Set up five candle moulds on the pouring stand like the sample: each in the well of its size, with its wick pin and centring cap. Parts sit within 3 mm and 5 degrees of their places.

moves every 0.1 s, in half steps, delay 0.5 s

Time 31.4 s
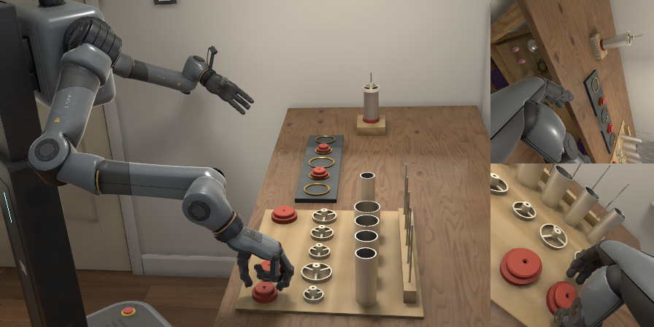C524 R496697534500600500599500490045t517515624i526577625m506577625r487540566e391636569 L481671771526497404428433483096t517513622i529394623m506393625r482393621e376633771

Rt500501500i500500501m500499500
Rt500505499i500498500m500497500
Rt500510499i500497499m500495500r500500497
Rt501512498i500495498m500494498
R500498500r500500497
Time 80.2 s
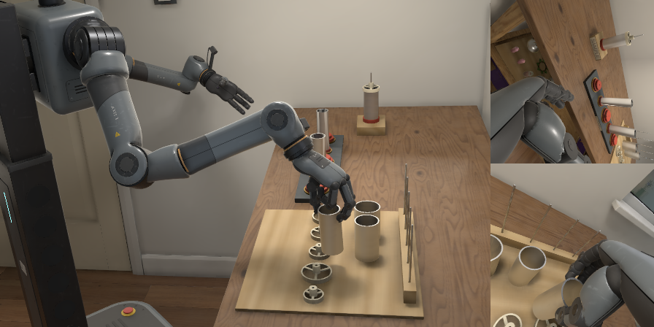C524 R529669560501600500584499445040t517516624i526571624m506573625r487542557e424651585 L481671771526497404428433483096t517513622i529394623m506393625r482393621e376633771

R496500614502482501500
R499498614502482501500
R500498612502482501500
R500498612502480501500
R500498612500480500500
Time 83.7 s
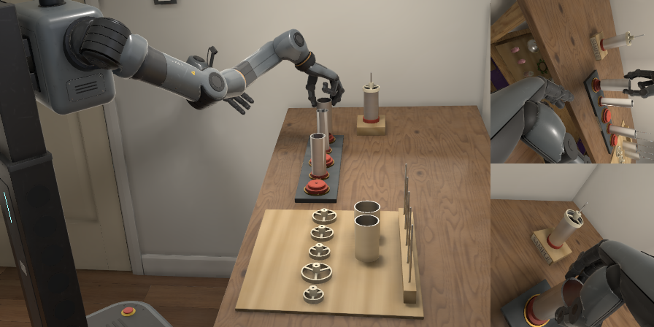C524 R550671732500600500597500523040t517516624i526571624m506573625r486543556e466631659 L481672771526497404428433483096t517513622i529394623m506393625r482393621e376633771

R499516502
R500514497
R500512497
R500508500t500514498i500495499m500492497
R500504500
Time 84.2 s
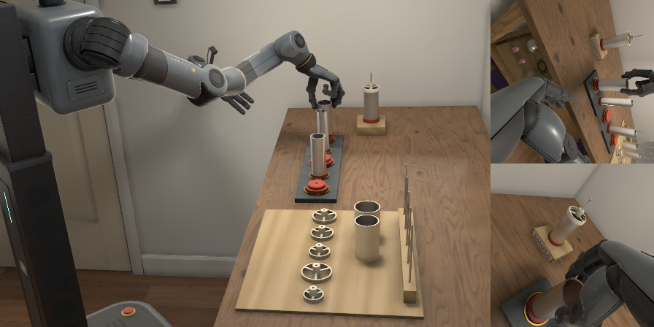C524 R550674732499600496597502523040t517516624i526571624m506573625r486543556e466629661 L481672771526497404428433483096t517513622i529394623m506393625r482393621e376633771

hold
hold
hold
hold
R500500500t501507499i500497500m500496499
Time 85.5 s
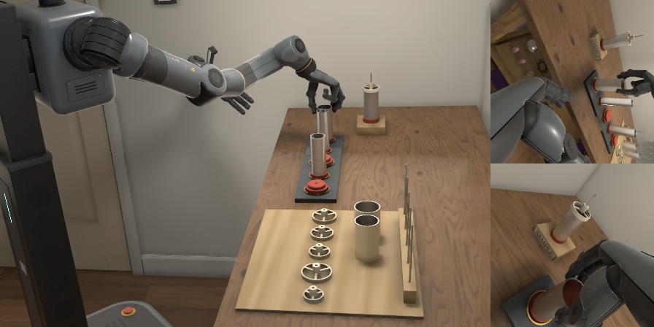C524 R550676732499600496597502523043t516514624i526573625m506575624r486543556e466630661 L481671771526497404428433483096t517513622i529394623m506393625r482393621e376633771

R504472402500514500500r500499505
R503486393502516501500i500502500r500499505
R503494393502518501500r500499504
R503500393499520502500t501501500e491528435
R503506393499520502500e488524436
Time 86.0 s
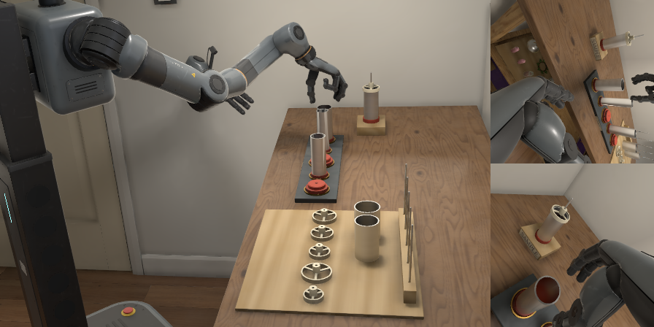C524 R550663721499600496599501515065t516505624i527586625m506587624r487542561e467634653 L481671771526497404428433483096t517513622i529394623m506393625r482393621e376633771

R503508393500520500500
R501508392500520500500
R501508392500522500500
R503508393500522500500
R503508393500522500500
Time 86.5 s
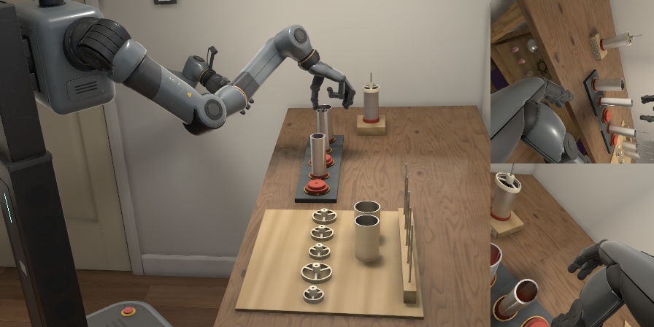C524 R551662692499600497600501499067t517505624i527588625m506588624r487540566e464643635 L481671771526497404428433483096t517513622i529394623m506393625r482393621e376633771

R503508393500522500500
R502508395500522500500
R502508395498522499500
R502508395498522499500e483502455
R502508395500522500500
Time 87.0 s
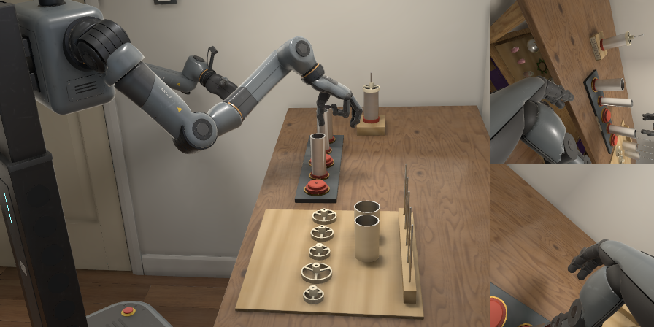C524 R552664662499600499598501479067t517505624i527588625m506588624r487540566e459648621 L481671771526497404428433483096t517513622i529394623m506393625r482393621e376633771

R503508393500520500500
R504508394500520500500
R503508393500520500500
R502508395500518500500
R502508395500516500500
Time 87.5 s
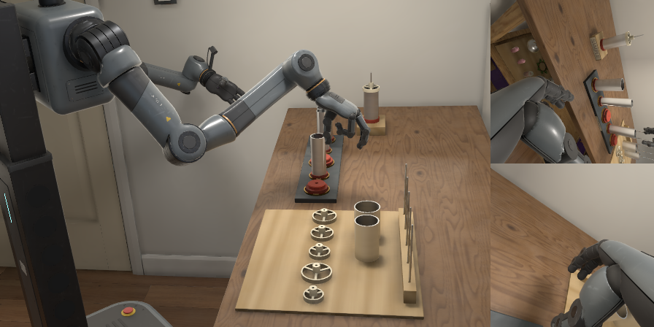C524 R553666633499600499591500459067t517505624i527588625m506588624r487540566e453650609 L481671771526497404428433483096t517513622i529394623m506393625r482393621e376633771

R502506395500514497500
R502508395498514499500e489488463
R502510398500512500500
R502510400500508500500
R502510410
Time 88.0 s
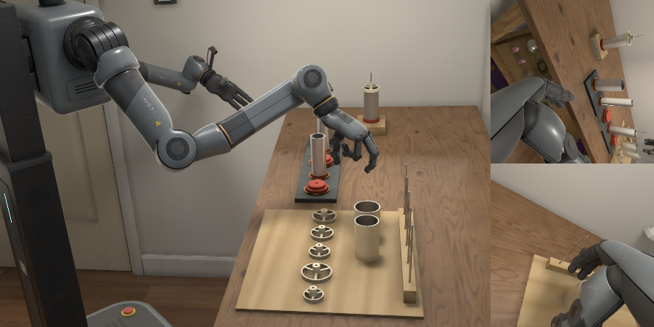C524 R553668604499600500583501444067t517505624i527588625m506588624r487540566e450649600 L481671771526497404428433483096t517513622i529394623m506393625r482393621e376633771

R501510423498502499500
R501510436
R500512450
R500514466
R501508483
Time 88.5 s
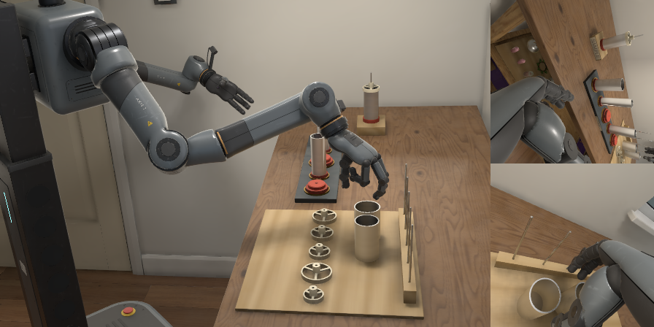C524 R554671577499600500577501437067t517505624i527588625m506588624r487540566e448645591 L481671771526497404428433483096t517513622i529394623m506393625r482393621e376633771

hold
hold
R499500502
hold
hold
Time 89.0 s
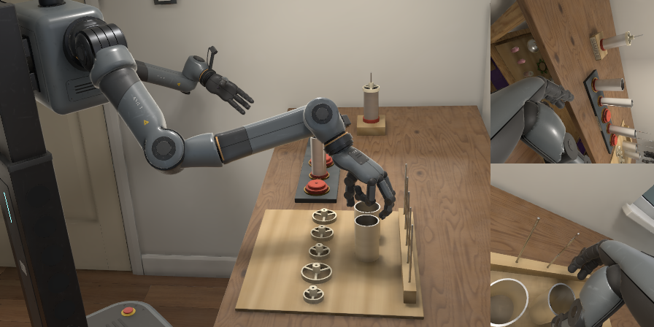C524 R555674565500600500577500436067t517505624i527588625m506588624r487540566e447644588 L481671771526497404428433483096t517513622i529394623m506393625r482393621e376633771

R500516500t500505500i499494500m500495500
R500532500
R498536499m500495500
R498532499t500504500i500495500m500495500
R500526500t500504500i500495500m500495500
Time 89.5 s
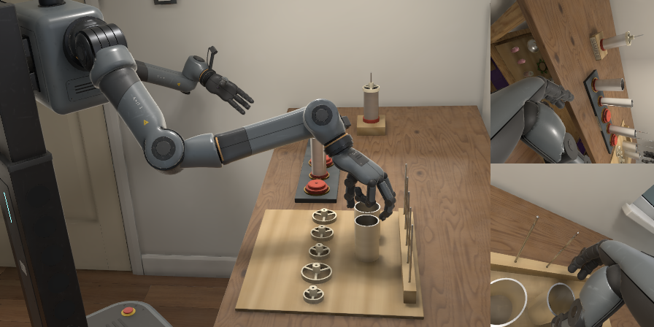C524 R555674565500600500577500436067t517505624i527588625m506588624r487540566e447644588 L481671771526497404428433483096t517513622i529394623m506393625r482393621e376633771

R500516500t500504500i500495500m500495500
R500506500t500504500i500495500m500495500
Rt500499500i500495500m500495500
Ri500495500m500501500
Rt500503500i500499500m500499500
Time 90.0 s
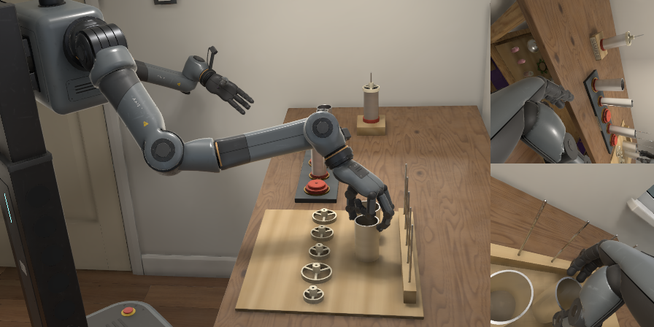C524 R554682565500600500577500436052t517511624i527580625m506580625r487540566e446645590 L481671771526497404428433483096t517513622i529394623m506393625r482393621e376633771

Rt500510499i500499500m500497499r500500499
Rt500515498i500496499m500494498r500500497
Rt501514498i500494499m500493498
Rt501514499i499492499m500492499r500500497
R500496500r500500497
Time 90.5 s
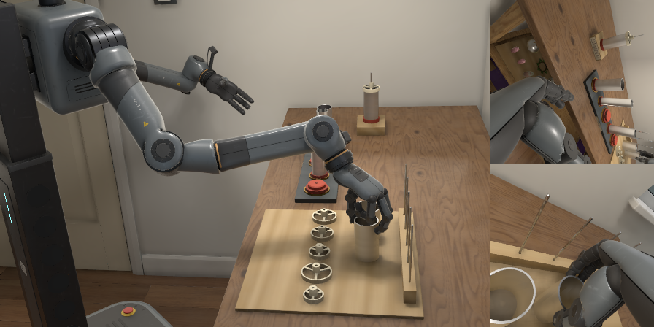C524 R555683565500600500577500436049t517511624i526575625m506578625r487540566e446645590 L481671771526497404428433483096t517513622i529394623m506393625r482393621e376633771

R496480502500496500500
R489460504500492500500i500494499r500500497
R466448516500486500500
R442450530500482500500r500501497e444512474
R423468545502476501500
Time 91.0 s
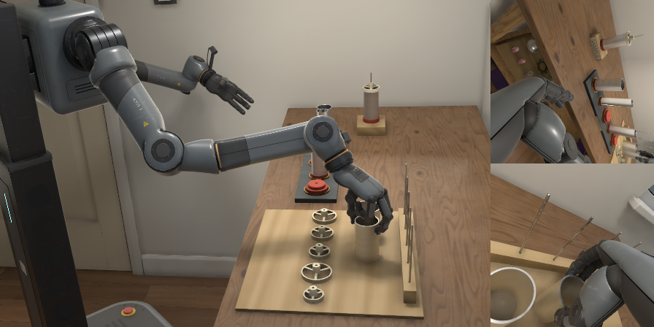C524 R554683565500600500577500436046t517514624i526575625m506577625r487540562e446646590 L481671771526497404428433483096t517513622i529394623m506393625r482393621e376633771

R416486558502470501500
R424496572502468501500m500492498r500501499
R436498587502466501500
R449498596502464501500
R461498600502462501500e467504496
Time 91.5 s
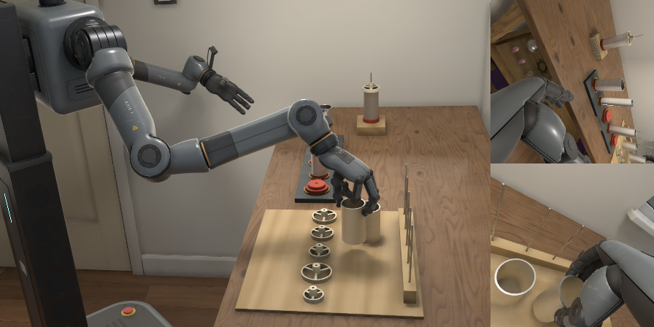C524 R543672571500600500586500448046t517514624i526575625m506577625r487541558e435648585 L481671771526497404428433483096t517513622i529394623m506393625r482393621e376633771

R468498604502462501500
R474498606500464503500
R480498608500464503500
R490498609502466501500
R501496608503470500500
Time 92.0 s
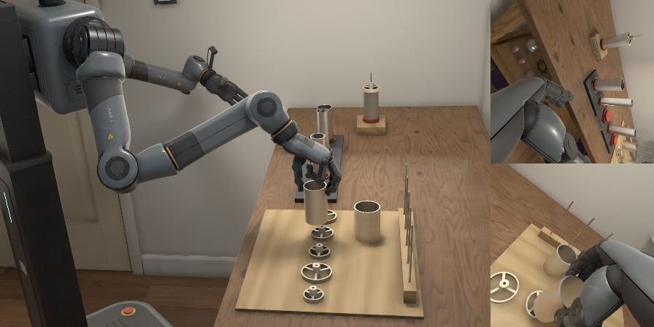C524 R527671594501600500598499478046t517514624i526575625m506577625r487542557e419652584 L481671771526497404428433483096t517513622i529394623m506393625r482393621e376633771

R514496605502472501500
R529498594500478500500
R539498579501484498500
R540502564
R535504552
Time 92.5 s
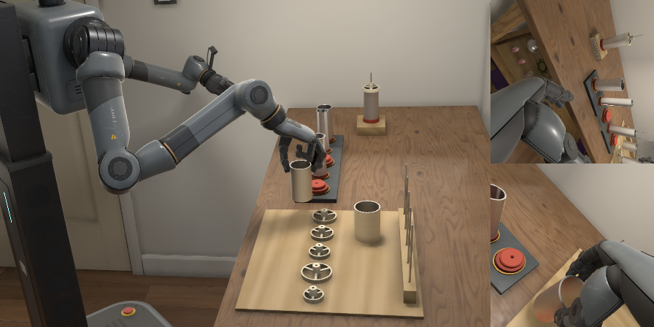C524 R523671623500600500599500510046t517514624i526575625m506577625r487542557e421653587 L481671771526497404428433483096t517513622i529394623m506393625r482393621e376633771

R525510536500500500500
R516514521
R507510511
hold
hold
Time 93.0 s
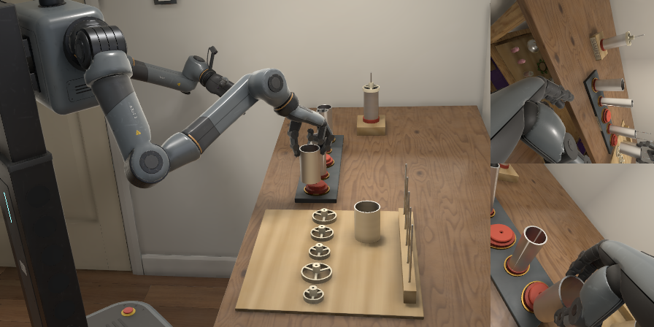C524 R532671644500600500597500522046t517514624i526575625m506577625r487542557e436653595 L481671771526497404428433483096t517513622i529394623m506393625r482393621e376633771

hold
R498508499498500499500
R497516500
R497518500498500499500
R500518500
R500516500
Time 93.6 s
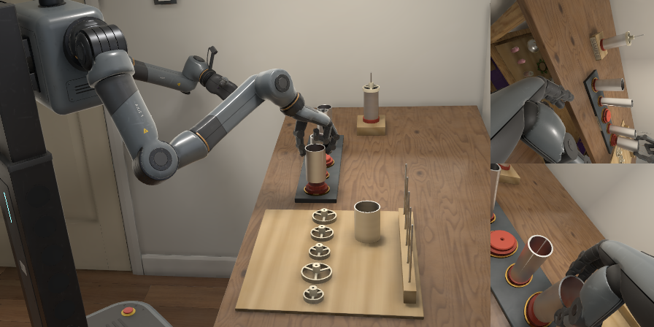C524 R534673647500600500597500523046t517514624i526575625m506577625r487542557e438654597 L481671771526497404428433483096t517513622i529394623m506393625r482393621e376633771

R500512500
R500508500t502515498r500501499
hold
R498502499
hold
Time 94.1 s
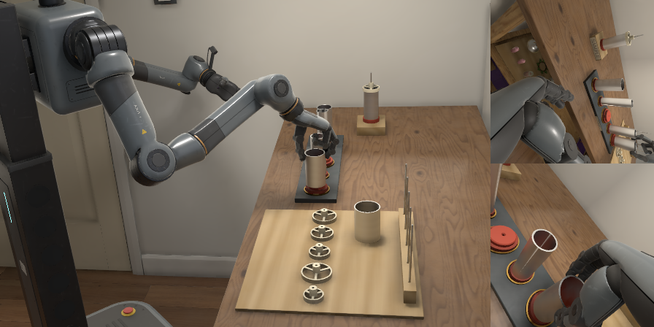C524 R534678647501600499597500523046t517514624i526575625m506577625r487542557e436654597 L481671771526497404428433483096t517513622i529394623m506393625r482393621e376633771

hold
Rt501511499i500495499m500494498
Rt500504500i500498500m500498500
R500500500t500499500i500501500m500501500
R500496500t500499500i500501500m500501500
R501480498500504500500t500498500i500502500m500502500
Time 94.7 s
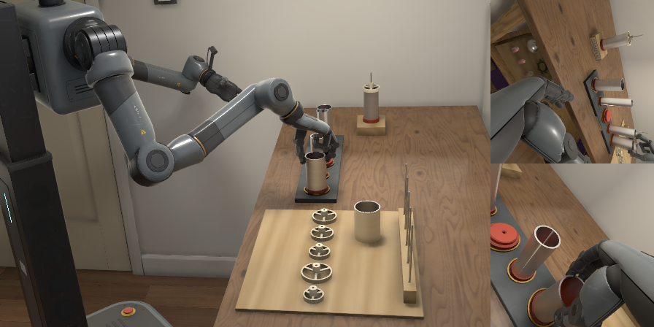C524 R534679647501600499597500523047t517513624i526576625m506577625r486543556e436654597 L481671771526497404428433483096t517513622i529394623m506393625r482393621e376633771

R504462493500510500500t500498500i500502500m500502500
R510450475500518500500t500495500i501507500m500506500r500499502
R518450453500526500500t500491500i501512500m500511500r500499505
R524466437500530500500i501512500m500510500r500499505
R526484431500532500500i501507500r500499505
R529496431500534500500r500499505
R527502434500536500500r500499505e508494496
R525506435500534500500
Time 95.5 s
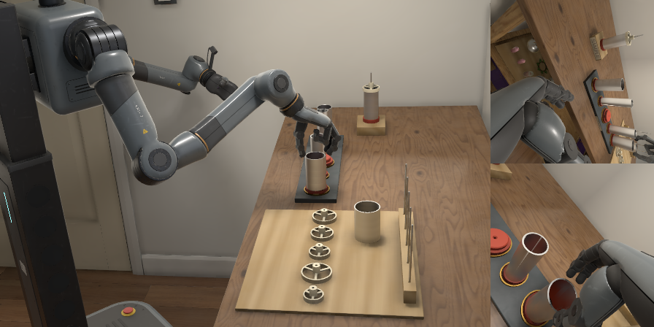C524 R535671643501600499599500513057t517509624i527581625m506583625r487542557e439653597 L481671771526497404428433483096t517513622i529394623m506393625r482393621e376633771

R524510434500534500500
R524512434500534500500
R525514435498534499500
R528516432498534499500
R527518426500534500500
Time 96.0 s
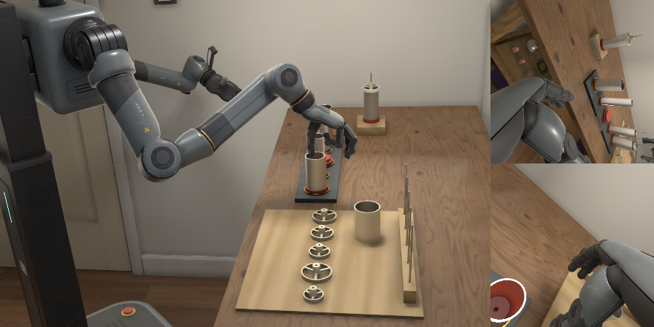C524 R543668625500600499598500481072t517502624i528591625m506591625r487541566e441652597 L481671771526497404428433483096t517513622i529394623m506393625r482393621e376633771

R529518425501530498500
R527518426500526497500
R525516435498518499500
R520512444
R516510456500502500500
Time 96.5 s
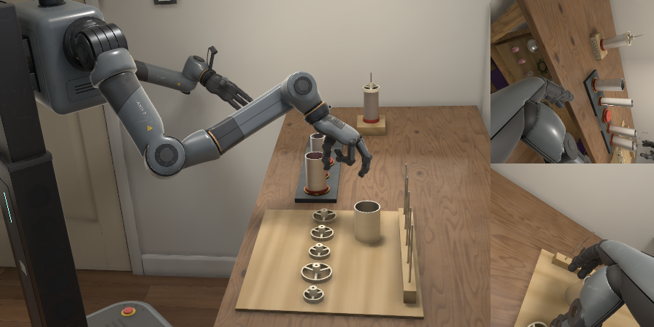C524 R550672606499600500587500451072t517502624i528591625m506591625r487541567e446651598 L481671771526497404428433483096t517513622i529394623m506393625r482393621e376633771

R512506466
R507504482
R503500497498500499500
hold
R499500502
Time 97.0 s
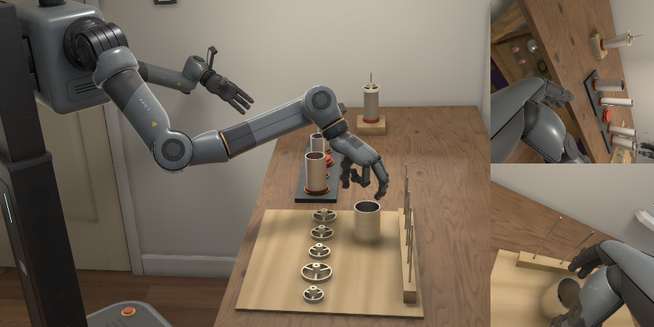C524 R557676588500600500577501437072t517502624i528591625m506591625r487541567e450647597 L481671771526497404428433483096t517513622i529394623m506393625r482393621e376633771

hold
hold
R498516499t500504500i500496500m500495500
R498532499e493502496
R498536499t500504500i500496500m500495500
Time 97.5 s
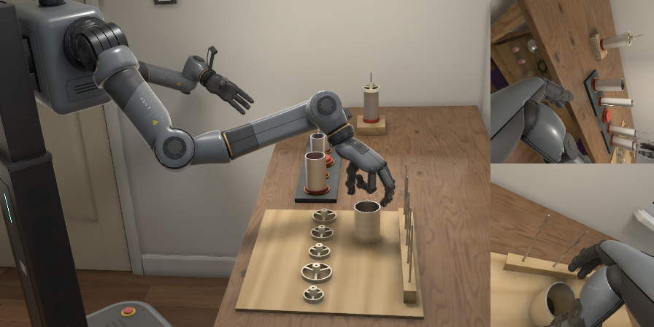C524 R558677585500600500577500436072t517502624i528591625m506591625r487541567e450647597 L481671771526497404428433483096t517513622i529394623m506393625r482393621e376633771

R500532497t500504500i500496500m500495500
R500526500i500496500m500495500
R500516500t500504500i500496500m500495500
R500506500t500504500i500496500m500494500
Rt500499500i500495500m500494500
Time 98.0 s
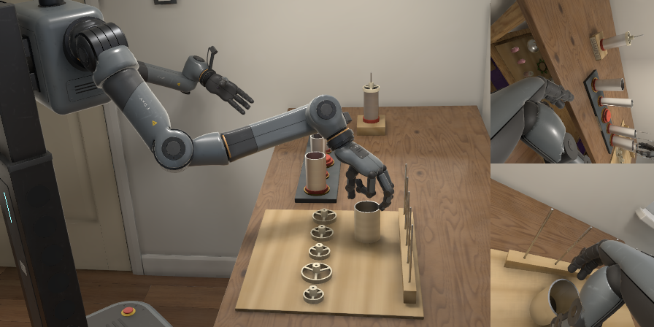C524 R558681585500600500577500436065t517505624i527587625m506587625r487541567e449647596 L481671771526497404428433483096t517513622i529394623m506393625r482393621e376633771

Ri500495500m500499500
Ri500495500m500500499
Ri500495500
Rt500501500i500499500m500498500
Rt500507500i500498500m500496500r500500499
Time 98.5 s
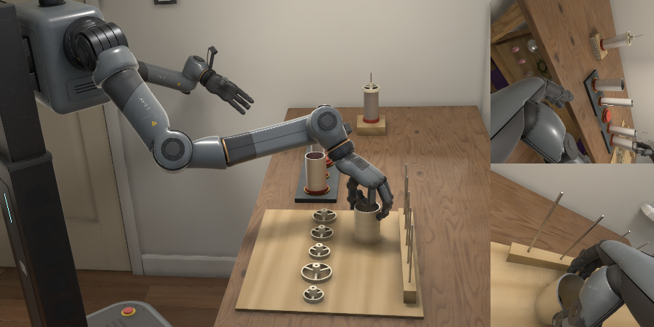C524 R558686585500600500577500436055t517509624i527581625m506580625r487541567e449648597 L481671771526497404428433483096t517513622i529394623m506393625r482393621e376633771

Rt500512499i500496499m500493499r500500497
Rt500514499i500494499m500493498
Rr500500497
R499498502t501514499i499492499m500491498r500500497
R502484510500498500500r500500497
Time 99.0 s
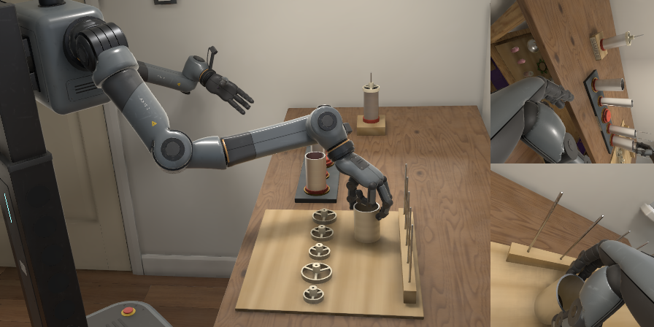C524 R558686585500600500577500436055t517507624i526577625m506579625r487541567e449648597 L481671771526497404428433483096t517513622i529394623m506393625r482393621e376633771

R508466522500496500500r500500497
R519456547500492500500
R527458571500488500500r500501497
R524458587500484500500
R515458595500482500500
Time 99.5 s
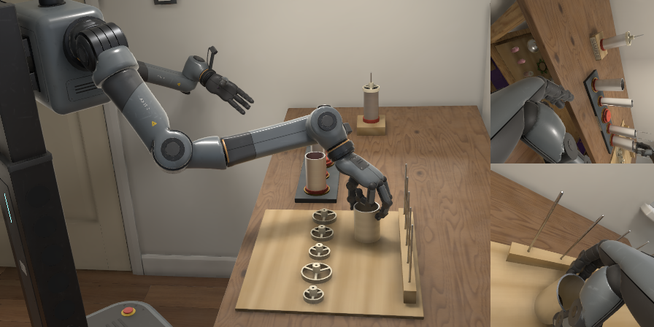C524 R558686585500600500577500436052t517509624i526576625m506578625r487541562e449648597 L481671771526497404428433483096t517513622i529394623m506393625r482393621e376633771

R505456598500480500500r500501498
R498454597500478500500
R492454597500478500500
R489456598502476501500e513498519
R486456598502474501500e513496519
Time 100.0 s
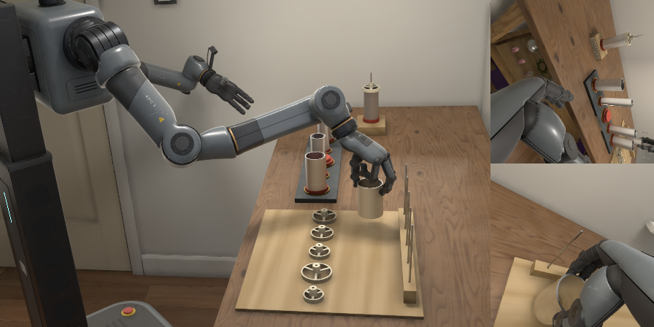C524 R563675602500600500584500445051t517509624i526576625m506578625r487542558e455646603 L481672771526497404428433483096t517513622i529394623m506393625r482393621e376633771

R486456595502476501500e514494524
R486456598502474501500
R485456597500474500500
R483456595500474500500
R485456597502474501500
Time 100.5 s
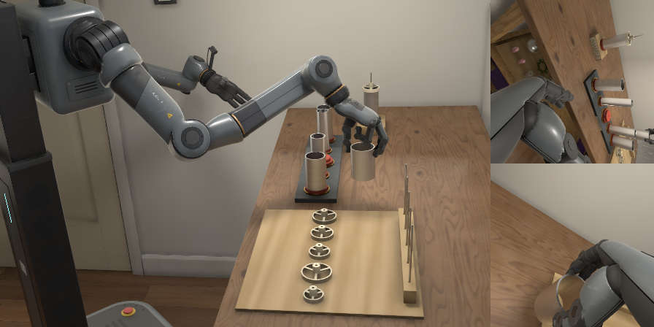C524 R562663629500600500593500464051t517509624i526576625m506578625r486542556e459646609 L481672771526497404428433483096t517513622i529394623m506393625r482393621e376633771

R480456596502476501500
R476456595501476498500
R469456594501476498500
R463462589500478500500
R456494575500480500500
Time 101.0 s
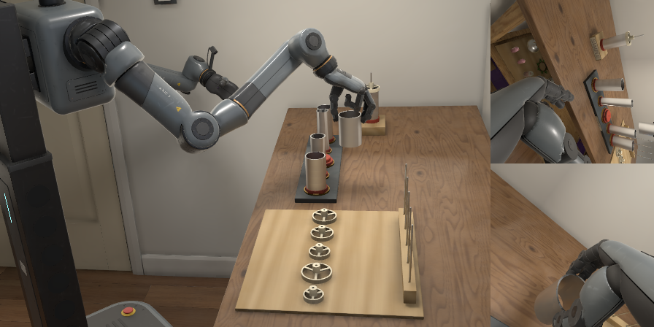C524 R557651655500600500599500488051t517509624i526576625m506578625r486542556e464643619 L481671771526497404428433483096t517513622i529394623m506393625r482393621e376633771

R456532562502482501500e482518506
R468568541502484501500
R481590523500486500500
R490596509500490500500
R493588505502494501500
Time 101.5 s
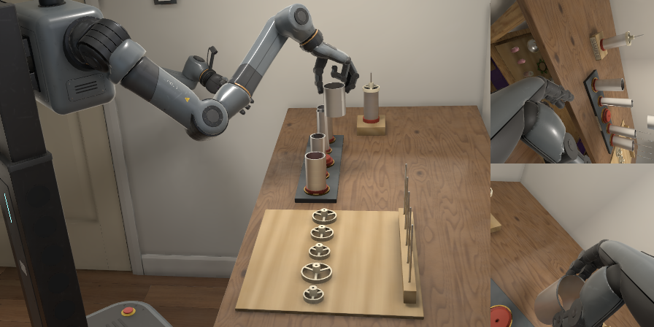C524 R549641681500600500600500509051t517509624i526576625m506578625r486542556e466641628 L481671771526497404428433483096t517513622i529394623m506393625r482393621e376633771

R495574503
R497562500
R498548499
R500532500
R500518500
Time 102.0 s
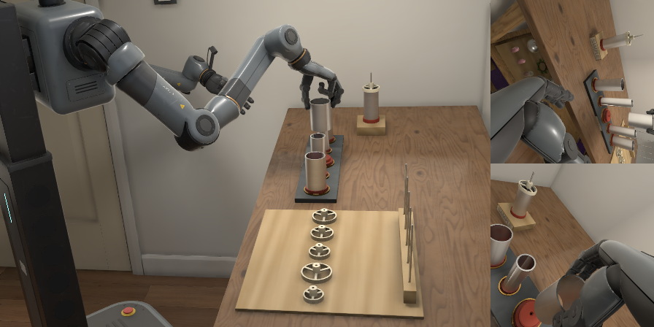C524 R543662689500600500598500522051t517509624i526576625m506578625r486542556e458648625 L481671771526497404428433483096t517513622i529394623m506393625r482393621e376633771

hold
hold
hold
hold
R502506501498500499500
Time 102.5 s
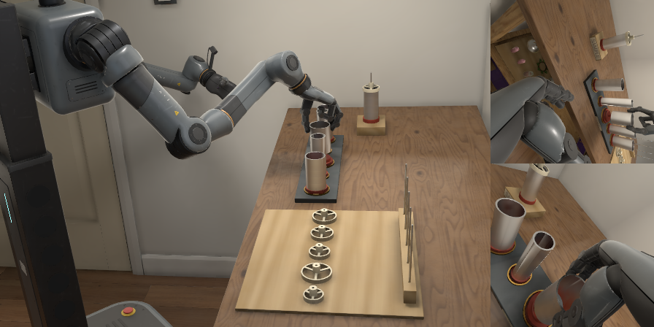C524 R542675689499600500597501523051t517509624i526576625m506578625r486542556e455651624 L481671771526497404428433483096t517513622i529394623m506393625r482393621e376633771

R503514503497500500500
R502518501
R500518500
R498516499
R500512500
R500508500
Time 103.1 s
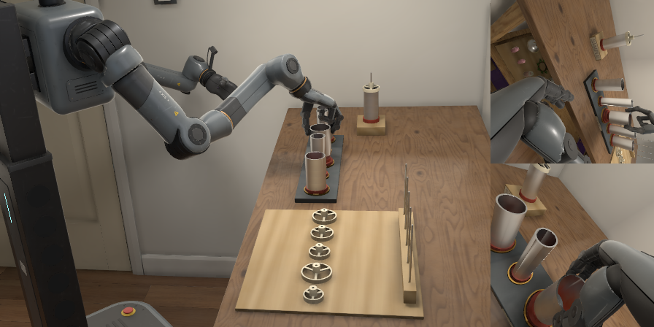C524 R542678689499600499597501522051t517509624i526576625m506578625r486542556e455651625 L481671771526497404428433483096t517513622i529394623m506393625r482393621e376633771

hold
hold
R498500499
hold
R500500500
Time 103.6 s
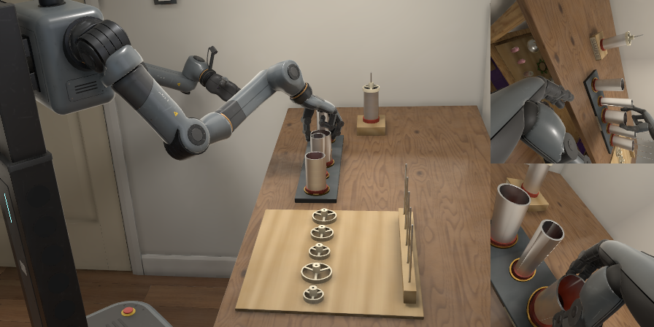C524 R543682689499600499597501522051t517509624i526576625m506578625r486542556e454651625 L481671771526497404428433483096t517513622i529394623m506393625r482393621e376633771

Rt501511500i500495500m500494499
Rt500504500i500498500m500498500
R500498500t500499500i500501500m500501500
Rt500499500i500501500m500501500
R500494500t500498500i500502500m500502500
R500482500t500498500i500502500m500502500
R500466500t500495500i501507500m500507500r500499502
R500452500t500495500i501510500m500508500r500499505
R498446499t500498500r500499505
R498448499t500502500r500499506
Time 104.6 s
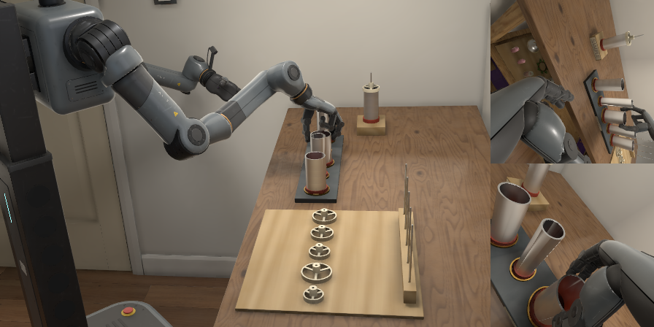C524 R543681689499600499597501522056t517507624i526578625m506580625r486542556e454651625 L481671771526497404428433483096t517513622i529394623m506393625r482393621e376633771

R500454500r500499505
R500472500r500499505
R500492500
hold
hold
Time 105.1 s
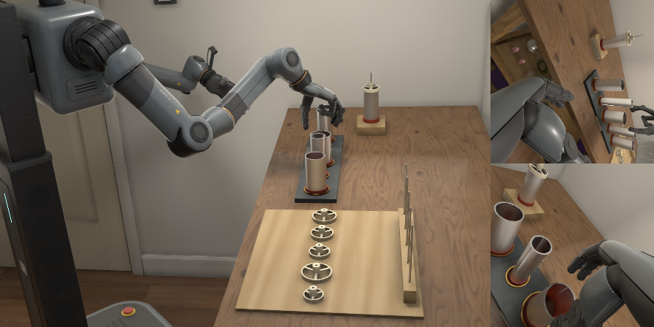C524 R542669689499600499597501522069t517503624i527588625m506588625r487541562e457650625 L481671771526497404428433483096t517513622i529394623m506393625r482393621e376633771

hold
Rt500498500i500503500m500495498
Rt500493500i501508500m500481490
Rt500487500i501513500m500461471
Rt500485498i501513499m500463457
Rm500478463
Ri500503499
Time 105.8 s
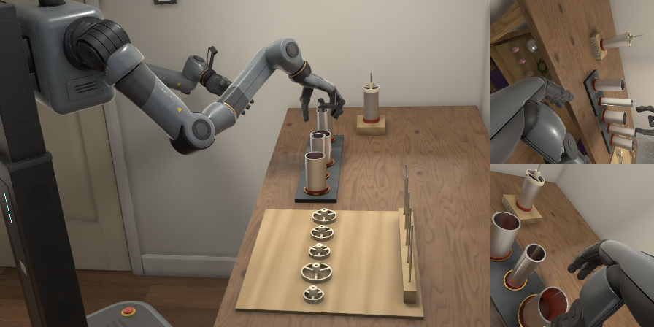C524 R542666689499600499597501522067t517504624i527589625m506587624r487540567e458649626 L481671771526497404428433483096t517513622i529394623m506393625r482393621e376633771

Rm500499493
hold
hold
R497488485t500509502i499497501
R495480465t500515502i499491501e500500472
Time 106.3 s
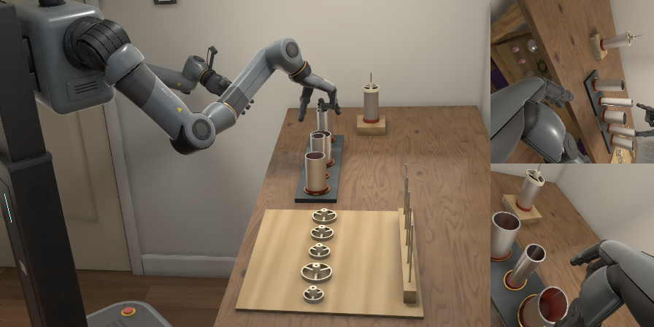C524 R542666689499600499597501522070t517488622i529605624m506544577r487540567e458649626 L481671771526497404428433483096t517513622i529394623m506393625r482393621e376633771

R493484437t500517497i499488501
R491494417t500512494i499489499
R501498402t500510487i499490493
R511500400498498499500t500511487i499489487
R515500413489496491500t500511491i499489486
R515500432478496482500t500511496i499490491
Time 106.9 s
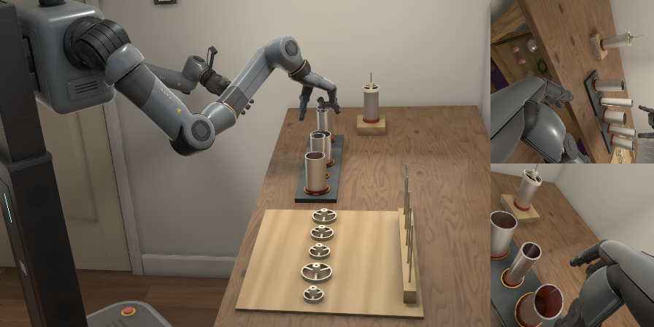C524 R542663684500600499597501523056t517499624i528597626m506544575r487540567e457649620 L481672771526497404428433483096t517513622i529394623m506393625r482393621e376633771

R515502445472494477500i499490496
R513502453474494475500i499491498
R512502458474494475500
R510502459474494475500i500497500
R511502462474494475500
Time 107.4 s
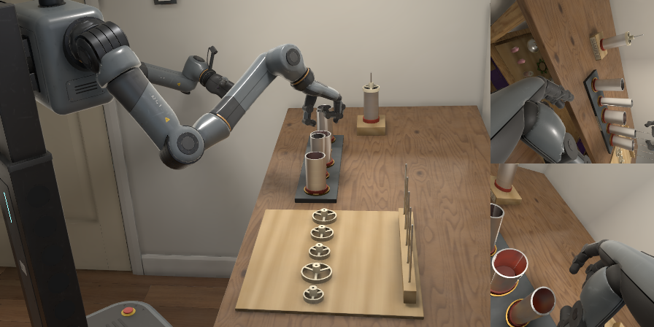C524 R544663660505600494597497524027t517518609i527578611m506544575r487540567e451650605 L481671771526497404428433483096t517513622i529394623m506393625r482393621e376633771

R512502463474494475500t500502499
R511504465472494477500t501501499i500497499m500500499r500500499
R511504465475494477500t500501500i500499500r500501500
R510504466475492477500
R510504466474492475500i500501500r500500501
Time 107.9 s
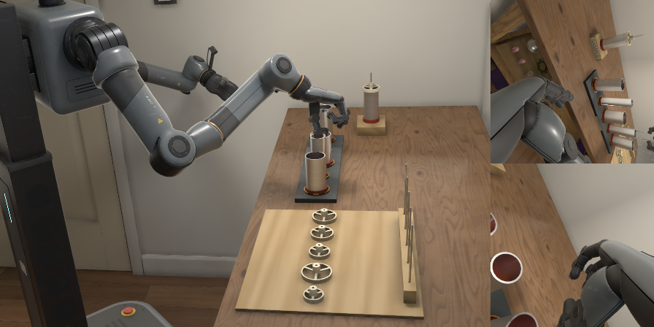C524 R548663646528591470593482532016t517524608i526568609m506544575r487540567e447648595 L481671771526497404428433483096t517513622i529394623m506393625r482393621e376633771

R510504466474494475500i500501500
R511506465475494477500
R512506463474494475500e488486474
R514504465474494475500
R514504465474494475500
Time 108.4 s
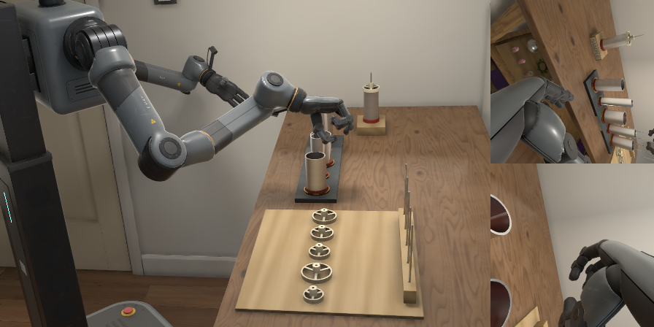C524 R552663636549573452585472544014t517525608i526566609m506544574r487541567e442646588 L481671771526497404428433483096t517513622i529394623m506393625r482393621e376633771

R515506463475492477500
R519506461475492477500
R522506458474494475500
R524506455474494475500
R530504452474492478500
